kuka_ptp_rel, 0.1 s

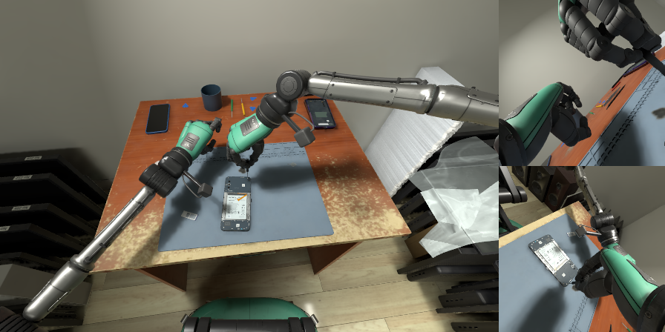R joints 94 33 -97 94 108 -55 -53, 468 6 847, 9 -5 -100, -25 97 -7, 0, tips 13 38 125, 21 48 122, 4 53 122, -9 33 67, -19 34 62. L joints 15 29 -27 103 -3 -7 23, 590 99 824, 73 -26 -63, -52 38 -76, 10, tips 17 -29 107, 18 -65 108, 6 -43 74, -10 -40 66, -21 -40 60. Torso joints 218. Base. Head 0 44. Camera 147 0 1259, 60 0 -80, 0 -100 0

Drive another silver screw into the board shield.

R: PTP_REL {A1 0.60, A2 0.54, A3 -0.73, A4 1.45, A5 -2.21, A6 1.76, A7 5.10}
R: GRIP(0.4)
L: GRIP(10.3)
